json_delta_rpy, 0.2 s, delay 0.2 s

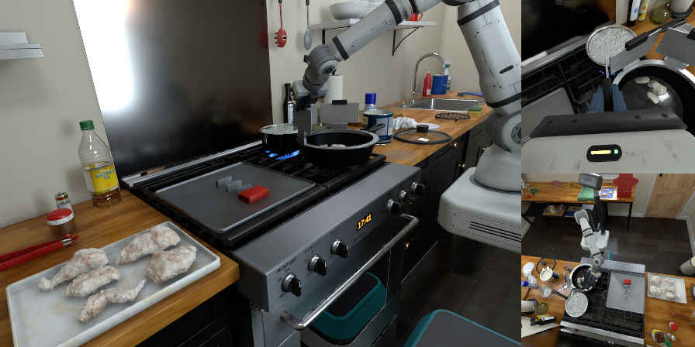R 645 186 1153, 65 -32 -69, -45 -89 -1, 13. Base. Camera -60 1055 1331, 69 -64 -35, -70 -71 -7

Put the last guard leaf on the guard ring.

{"arm": {"position": {"x": -0.9, "y": 0.3, "z": -1.8}, "grip": 0.00}}
